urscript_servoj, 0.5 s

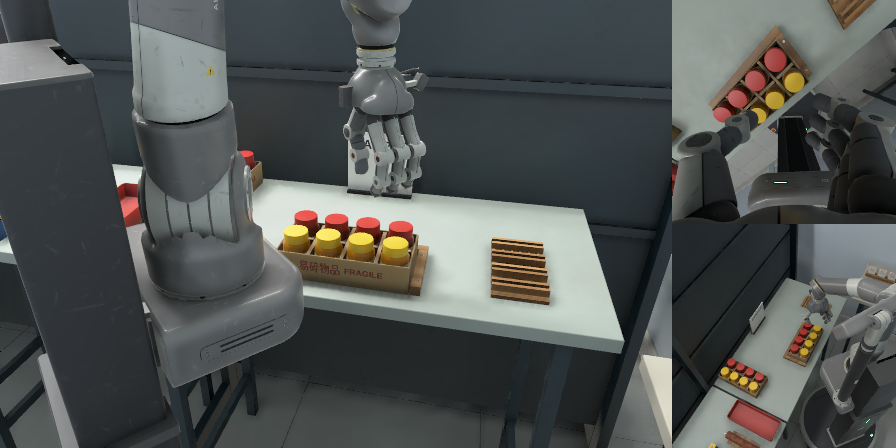R joints -60 -7 -42 130 -26 66 99, 398 82 223, 1 -4 -100, -6 -100 4, 71, tips 0 -48 176, 30 45 178, 0 47 178, -30 45 178. Torso joints 766. Camera -133 -603 591, 48 74 -48, 83 -55 -1
servoj([-1.0403, -0.1291, -0.7262, 2.2701, -0.4611, 1.1468, 1.7218])
rq_move(136)
set_thumb([0.000, -0.048, 0.176])
set_index([0.030, 0.045, 0.178])
set_middle([0.000, 0.047, 0.178])
set_ring([-0.030, 0.045, 0.178])
set_torso([0.766])

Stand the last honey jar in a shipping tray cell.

servoj([-1.0990, -0.2394, -0.6964, 2.2483, -0.5288, 1.2753, 1.7760])
rq_move(137)
set_index([0.030, 0.046, 0.178])
set_middle([0.000, 0.046, 0.178])
